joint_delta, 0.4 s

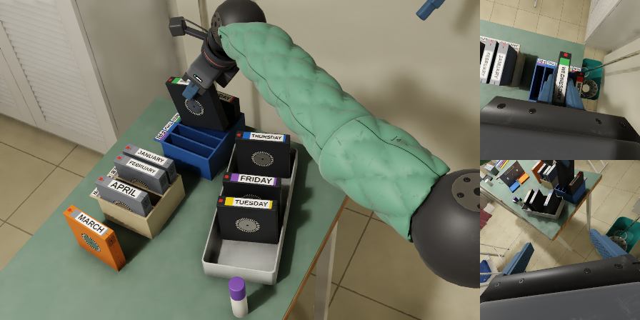R joints 41 30 -27 113 -117 81 3, 806 -99 272, 41 64 -65, 75 -65 -16, 110. L joints 85 26 -91 63 -115 59 44, 1112 177 167, 54 -1 -84, -1 -100 0, 22. Torso joints 703. Camera 605 830 887, 36 -56 -75, -88 -47 -7

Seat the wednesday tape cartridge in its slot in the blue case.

R500500499499499499499500 L496545476600347427638478 T501
